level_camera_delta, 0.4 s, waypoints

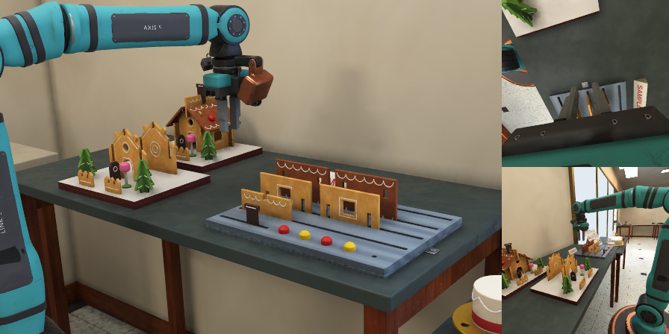R -62 302 1454, -1 100 0, 66 1 75, 26. Camera 474, -1 27 96, 100 4 0

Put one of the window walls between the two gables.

R616556380499501499500
